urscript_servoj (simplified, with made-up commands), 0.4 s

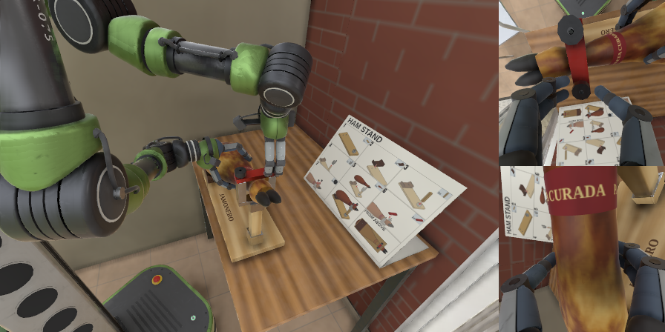R joints -43 -22 90 -96 -70 -86, 408 -205 193, 58 -51 -64, -70 8 -70, 78, tips 0 -43 145, 12 50 147, -12 56 146. L joints -69 51 34 -37 -100 -70, 365 -340 306, -1 0 -100, 74 68 0, 37, tips 0 28 145, 12 -26 146, -12 -27 147. Torso joints 825. Base. Camera -18 -585 646, 62 50 -61, 63 -78 0
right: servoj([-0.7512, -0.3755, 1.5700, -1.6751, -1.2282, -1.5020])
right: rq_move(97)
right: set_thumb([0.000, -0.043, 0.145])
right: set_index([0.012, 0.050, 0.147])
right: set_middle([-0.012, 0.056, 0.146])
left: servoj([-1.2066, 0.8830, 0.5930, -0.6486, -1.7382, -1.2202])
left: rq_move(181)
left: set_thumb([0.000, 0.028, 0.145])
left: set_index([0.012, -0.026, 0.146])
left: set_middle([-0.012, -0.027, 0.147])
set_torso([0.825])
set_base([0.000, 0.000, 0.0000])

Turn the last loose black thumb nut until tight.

right: servoj([-0.7565, -0.3832, 1.5941, -1.6572, -1.2299, -1.5233])
right: rq_move(126)
right: set_thumb([0.000, -0.014, 0.139])
right: set_index([0.012, 0.019, 0.143])
right: set_middle([-0.012, 0.021, 0.143])
left: servoj([-1.2041, 0.8811, 0.5939, -0.6498, -1.7356, -1.2221])
left: rq_move(216)
left: set_thumb([0.000, 0.020, 0.145])
left: set_index([0.012, -0.020, 0.146])
left: set_middle([-0.012, -0.020, 0.147])
set_base([0.000, 0.000, 0.0002])
